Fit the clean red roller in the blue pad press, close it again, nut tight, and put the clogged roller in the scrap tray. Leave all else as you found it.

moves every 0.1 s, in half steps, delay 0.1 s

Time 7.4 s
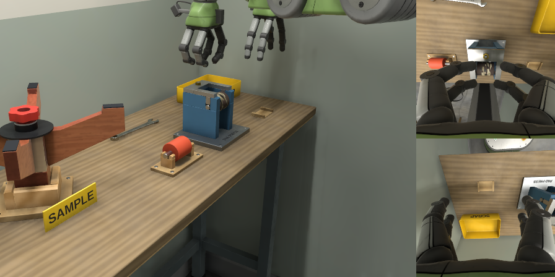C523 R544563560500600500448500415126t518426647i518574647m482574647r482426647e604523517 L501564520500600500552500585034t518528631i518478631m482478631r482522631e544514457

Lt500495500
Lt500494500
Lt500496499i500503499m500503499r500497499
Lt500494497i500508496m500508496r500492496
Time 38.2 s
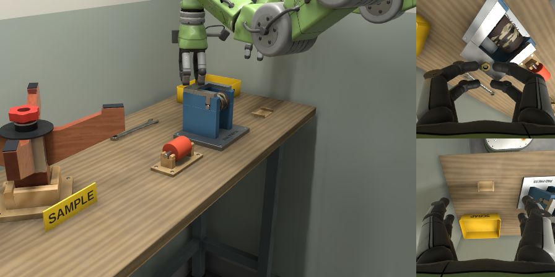C523 R544563560500600500448500415126t518426647i518574647m482574647r482426647e604523517 L494577523500600500493500400020t518518631i518482631m482483630r482517631e539531462

L507498513500614502500
L511498513500614500500
L513500511500614500500
L515500509500614500500
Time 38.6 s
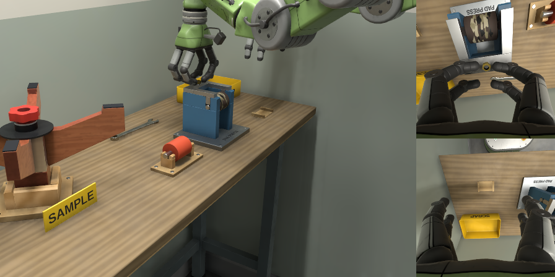C523 R544563560500600500448500415126t518426647i518574647m482574647r482426647e604523517 L496577526500600500420500440019t518518631i518482631m482483630r482517630e539529463

L516500505500614500500
L518498500502612500500
L518500496502614500500
L517500492500614500500
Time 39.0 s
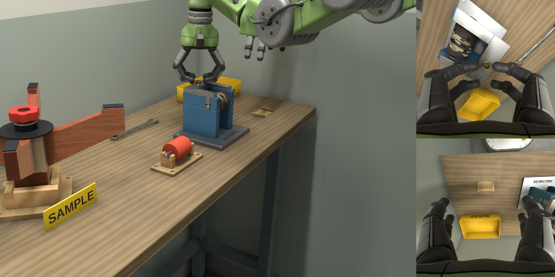C523 R544563560500600500448500415126t518426647i518574647m482574647r482426647e604523517 L499578527500600500402500521019t518518631i518482631m482483630r482517630e541528463

L517498488500614500500
L515498487500614500500
L513500485500614500500
L509500483500614500500
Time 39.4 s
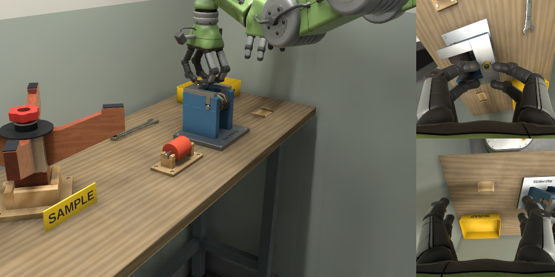C523 R544563560500600500448500415126t518426647i518574647m482574647r482426647e604523517 L503578525500600500452500588019t518518631i518482631m482483630r482517630e544527460

L504500480500614500500
L500500480500614500500
L498500480500612500500
L494500482500614500500
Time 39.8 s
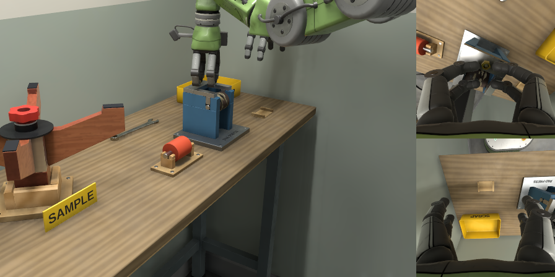C523 R544563560500600500448500415126t518426647i518574647m482574647r482426647e604523517 L503578521500600500535500594019t518518631i518482631m482483630r482517630e545526457

L493500485500606500500
L495500490500566500500
Re498502500 L498498496500524500500e500484498
hold
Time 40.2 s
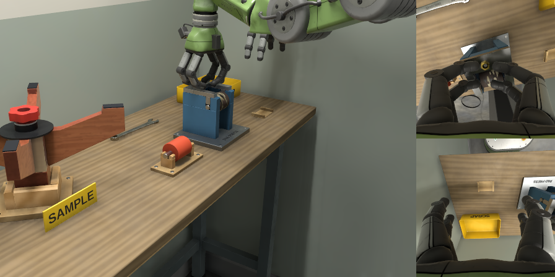C523 R544563560500600500448500415126t518426647i518574647m482574647r482426647e604523517 L501578519500600500577500564019t518518631i518482631m482483630r482517630e545523455

L502498498
Lt500497500i500503500m500503500r500497500
Lt500495500i500505500m500505500r500495500
Lt500495500i500505500
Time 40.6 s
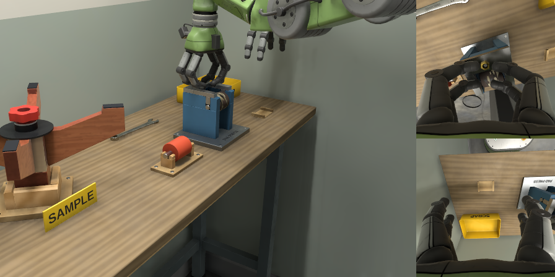C523 R544563560500600500448500415126t518426647i518574647m482574647r482426647e604523517 L502578519500600500576500565015t518515631i518484631m482485631r482515630e545523455

Lt500496500i500505500m500505500r500495500
Lt500497500i500500499m500505500r500495500
Lt500502500i500499499m500505500r500495500
Lm500505500r500495500
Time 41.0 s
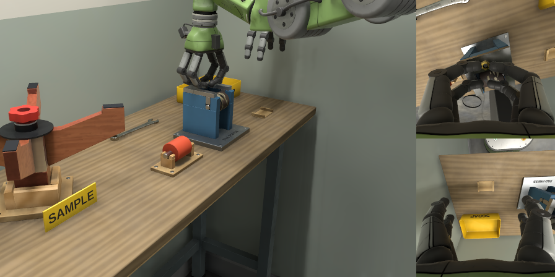C523 R544563560500600500448500415126t518426647i518574647m482574647r482426647e604523517 L501578519500600500576500565011t518513631i518485631m482491631r482509631e545523455

Lm500505500r500495500
Lt500497499i500503499m500501499r500499499
Lt500494498i500507498m500504497r500496497
Lt500493497i500510496m500507495r500493495
